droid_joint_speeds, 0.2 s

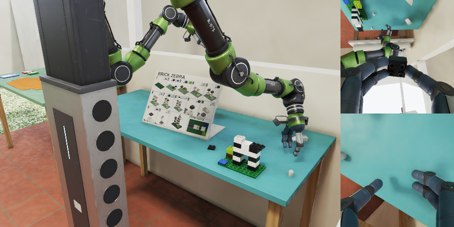R joints 17 27 50 -35 -96 -61, 539 -428 53, 0 0 -100, 70 72 0, 50, tips 0 -34 145, 12 33 146, -12 33 147. L joints -12 9 127 24 -69 -141, 544 -26 443, 18 -79 -59, 98 8 19, 25, tips 0 20 144, 12 -22 146, -12 -22 146. Torso joints 727. Base. Camera -501 -757 581, 67 65 -35, 69 -73 -2

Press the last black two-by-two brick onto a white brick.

[-0.01, 0.00, 0.00, 0.00, 0.00, 0.01, 0.61, 0.000, 0.000, 0.000, 0.000, 0.000, 0.000, 0.000, 0.000, 0.000, 0.01, 0.00, -0.01, 0.01, 0.00, -0.01, 0.92, 0.000, 0.006, 0.006, 0.000, 0.000, 0.000, 0.000, 0.000, 0.000, 0.000, -0.176, -0.226, -0.01]
